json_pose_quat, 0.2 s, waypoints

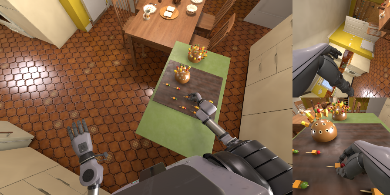R 333 -458 27, 39 42 -82, 55 -82 -17, 1, tips 14 35 123, 21 58 125, 5 44 72, -11 40 64, -27 38 58. L 331 315 261, 68 42 -61, -73 29 -62, 96, tips 15 12 123, 26 -105 124, 5 -106 125, -16 -106 122, -40 -102 103. Base. Camera 209 -18 840, 29 -11 -95, -35 -94 0
{"right": {"position": [0.333, -0.458, 0.027], "rotation": [0.160, -0.920, -0.253, -0.254], "gripper": 0.001, "thumb": [0.014, 0.035, 0.123], "index": [0.021, 0.058, 0.125], "middle": [0.005, 0.044, 0.072], "ring": [-0.011, 0.040, 0.064], "little": [-0.027, 0.038, 0.058]}, "left": {"position": [0.331, 0.315, 0.261], "rotation": [0.438, -0.592, 0.672, -0.076], "gripper": 0.096, "thumb": [0.015, 0.012, 0.123], "index": [0.026, -0.105, 0.124], "middle": [0.005, -0.106, 0.125], "ring": [-0.016, -0.106, 0.122], "little": [-0.040, -0.102, 0.103]}, "base": [0.000, 0.000, 0.000]}

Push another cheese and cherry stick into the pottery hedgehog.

{"right": {"position": [0.338, -0.456, 0.035], "rotation": [0.143, -0.916, -0.290, -0.238], "gripper": 0.000, "thumb": [0.016, 0.045, 0.121], "index": [0.020, 0.049, 0.121], "middle": [0.005, 0.044, 0.069], "ring": [-0.011, 0.040, 0.061], "little": [-0.027, 0.038, 0.056]}, "base": [0.000, 0.000, -0.001]}
